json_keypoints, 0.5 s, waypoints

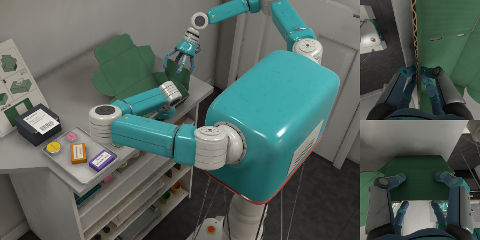R 493 -127 123, 1 62 -78, -68 58 45, 77, tips 0 -46 123, 47 0 123, 0 44 123, -45 0 123. L 418 50 34, 36 -20 -91, 73 67 14, 0, tips 0 6 122, 6 0 123, 0 -7 123, -8 0 122. Base. Camera -355 917 1164, 44 -56 -70, -77 -64 3
{"right": {"points": [491.5, -201.7, 217.3, 526.1, -155.2, 101.6, 459.9, -99.4, 144.7], "thumb": [0.0, -45.7, 123.1], "index": [46.6, 0.0, 123.0], "middle": [0.0, 44.4, 123.2], "ring": [-44.7, 0.0, 122.8]}, "left": {"points": [373.8, 74.4, 142.9, 424.8, 56.5, 35.3, 410.3, 43.1, 32.4], "thumb": [0.0, 6.4, 122.2], "index": [6.4, 0.0, 122.7], "middle": [0.0, -6.6, 122.7], "ring": [-8.1, 0.0, 121.9]}, "base": [0.0, 0.0, 0.000]}

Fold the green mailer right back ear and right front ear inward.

{"right": {"points": [494.1, -144.3, 224.8, 528.0, -97.0, 109.7, 463.0, -42.4, 152.1], "thumb": [0.0, -44.5, 123.2], "index": [43.7, 0.0, 123.0], "middle": [0.0, 45.2, 123.2], "ring": [-45.0, 0.0, 122.9]}, "left": {"points": [374.4, 75.1, 137.8, 424.0, 57.9, 29.4, 409.3, 44.6, 26.6], "thumb": [0.0, -21.4, 98.4], "index": [-31.7, 0.0, 83.7], "middle": [0.0, 31.5, 83.7], "ring": [28.0, 0.0, 86.0]}}
